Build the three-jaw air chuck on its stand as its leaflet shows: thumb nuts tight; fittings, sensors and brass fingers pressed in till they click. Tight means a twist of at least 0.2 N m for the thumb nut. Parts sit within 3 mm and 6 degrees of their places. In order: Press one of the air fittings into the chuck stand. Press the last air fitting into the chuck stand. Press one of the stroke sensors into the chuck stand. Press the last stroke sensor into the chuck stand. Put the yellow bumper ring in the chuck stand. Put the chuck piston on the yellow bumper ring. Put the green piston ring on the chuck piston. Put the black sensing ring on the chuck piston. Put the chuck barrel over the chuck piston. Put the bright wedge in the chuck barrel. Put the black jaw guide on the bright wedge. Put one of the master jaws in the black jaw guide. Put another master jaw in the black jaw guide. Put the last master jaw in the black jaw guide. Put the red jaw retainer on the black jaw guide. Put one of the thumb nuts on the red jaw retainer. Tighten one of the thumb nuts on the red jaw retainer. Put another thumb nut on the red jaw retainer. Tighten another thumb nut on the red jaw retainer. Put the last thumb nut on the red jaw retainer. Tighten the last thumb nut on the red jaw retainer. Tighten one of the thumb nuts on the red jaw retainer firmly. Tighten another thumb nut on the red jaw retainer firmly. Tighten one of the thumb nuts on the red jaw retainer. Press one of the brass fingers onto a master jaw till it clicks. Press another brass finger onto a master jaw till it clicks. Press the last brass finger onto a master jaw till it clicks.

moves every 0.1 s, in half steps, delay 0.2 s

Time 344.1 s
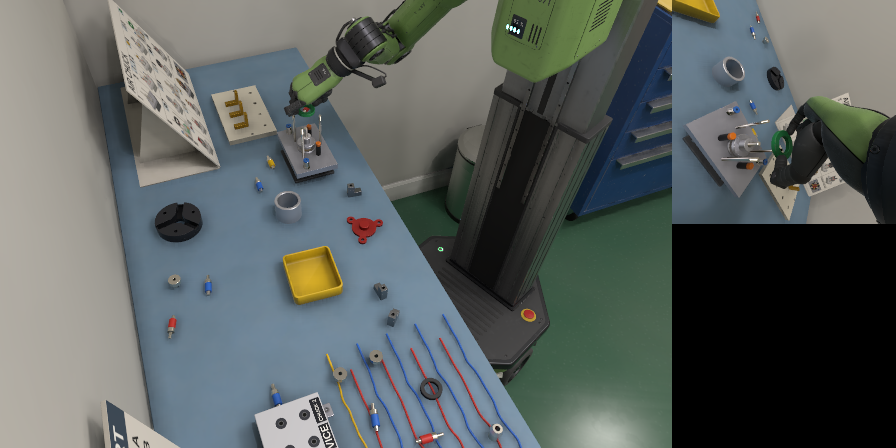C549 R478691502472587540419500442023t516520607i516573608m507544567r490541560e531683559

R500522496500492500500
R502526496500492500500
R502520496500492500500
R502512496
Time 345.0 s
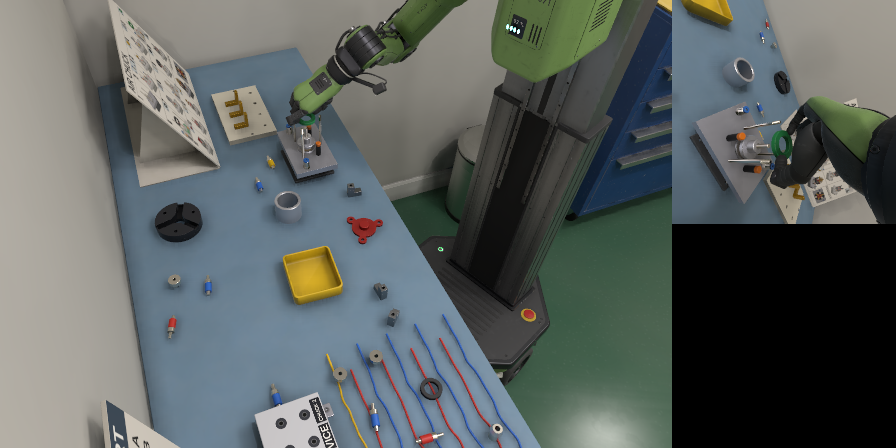C549 R478696501469587538423500437023t516520607i516573608m507544567r490541560e535683561

R500506500500498500500
R498510500
R498512500500498500500
R500512500500496500500
R500512500
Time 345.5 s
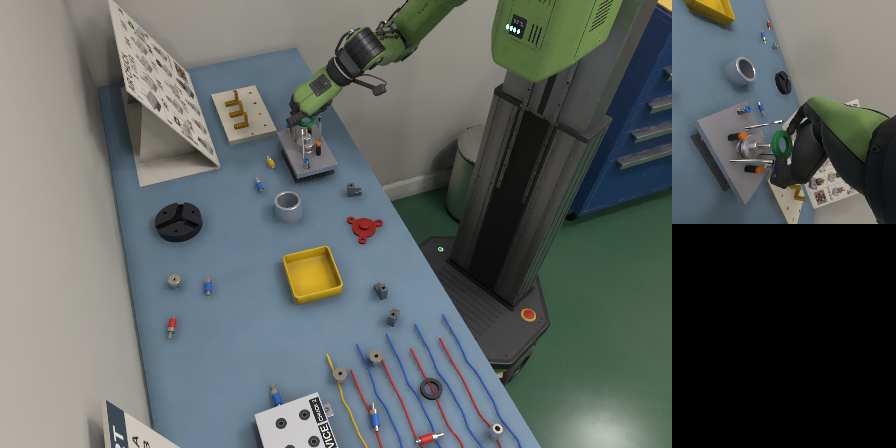C549 R478698501469587537423500436023t516520607i516573608m507544567r490541560e535683562

R500512500500496500500
R500510500
R500510500500496500500
R500512500
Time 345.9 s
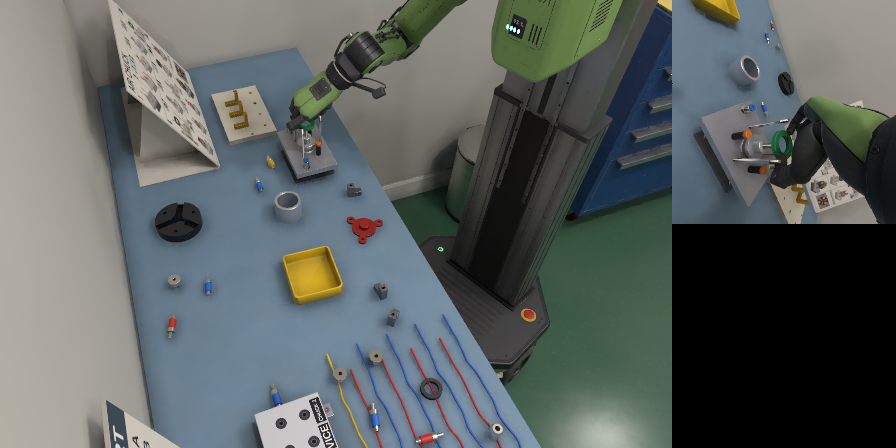C549 R478701501468587537425500434023t516521607i516573608m507544567r490541560e537683564

R500512500500496500500
R502512500
R502510498500496500500
R500510498
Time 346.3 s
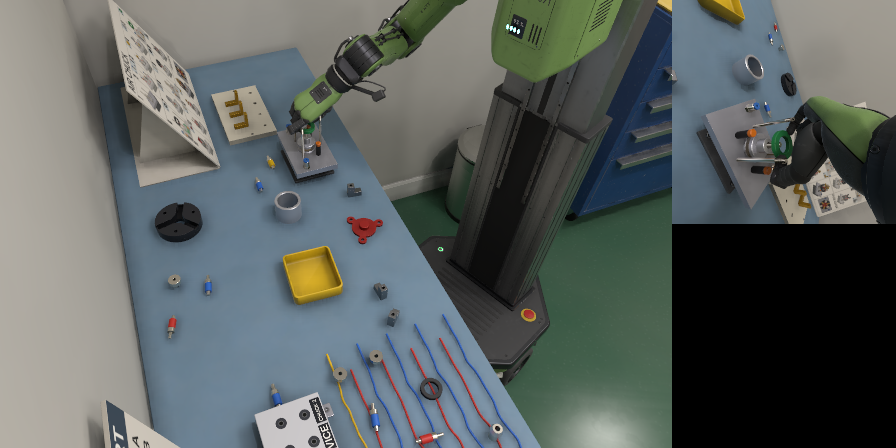C549 R478703501467587536427500432023t516521607i516573608m507544567r490541560e538682565

R500512500500496500500
R500512500500496500500
R500512500500496500500
R502510500
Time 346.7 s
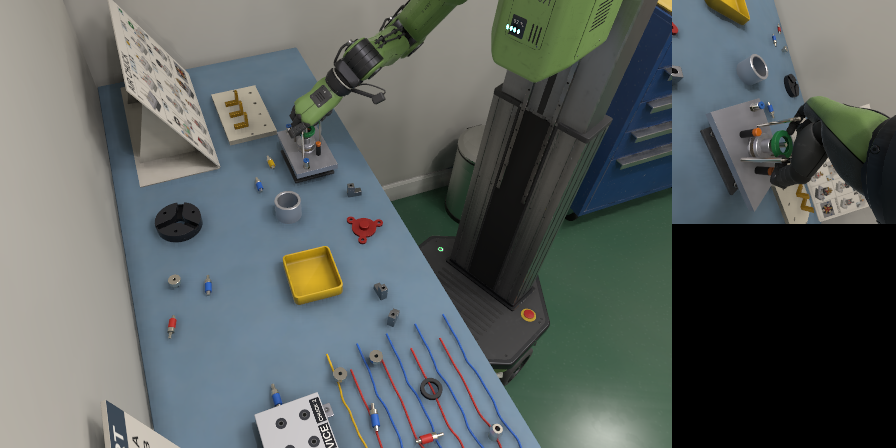C549 R478706501466587535429500430023t516521607i516573608m507544567r490541560e540682566

hold
hold
hold
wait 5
Rt500501499i501498499
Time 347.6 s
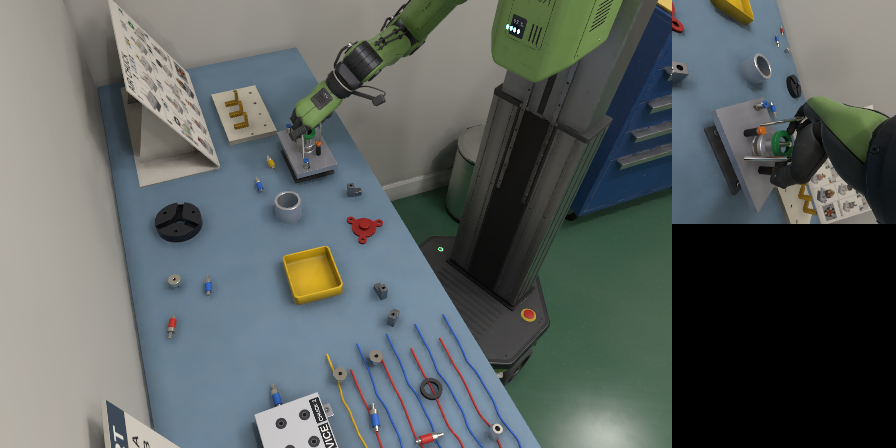C549 R478707501466587535429500429023t516520607i517573608m507544567r490541560e540682567

Rt500501500i500499500
Rt500498500i500502500
Rt499497500i499503500
Rt498496500i499504500
Rt498496501i499504500
hold
